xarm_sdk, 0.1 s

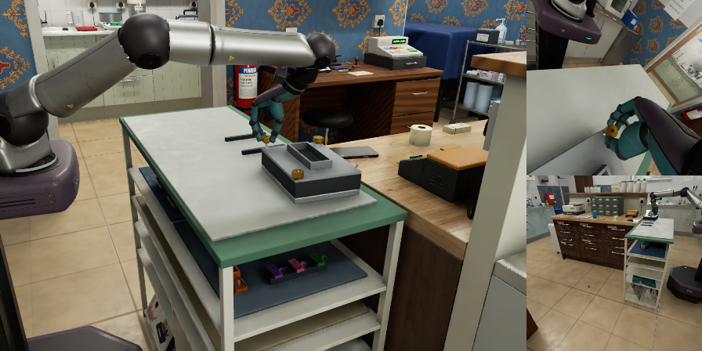R 595 -71 955, 0 0 -100, -58 81 0, 16, tips 16 32 124, 24 63 125, 6 62 125, -10 43 56, -22 42 50. Base. Camera 236 -1030 1294, 32 86 -40, 94 -34 2
arm.set_servo_cartesian([594.6, -71.1, 955.5, -180.0, 0.1, -144.3])
arm.set_gripper_position(137)
arm.move_thumb(15.7, 32.0, 123.6)
arm.move_index(24.5, 62.7, 125.0)
arm.move_middle(5.8, 62.4, 124.9)
arm.move_ring(-10.0, 43.3, 55.9)
arm.move_little(-21.8, 41.8, 50.5)
base.move(0.0, 0.0, 0.0)

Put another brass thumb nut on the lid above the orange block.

arm.set_servo_cartesian([594.3, -71.3, 950.8, -180.0, 0.1, -144.3])
arm.set_gripper_position(4)
arm.move_thumb(17.7, 58.1, 113.4)
arm.move_index(21.7, 48.0, 119.9)
arm.move_middle(5.5, 49.5, 119.0)
arm.move_ring(-10.2, 42.8, 55.4)
arm.move_little(-21.4, 41.7, 50.4)
base.move(0.2, 0.0, 0.0)
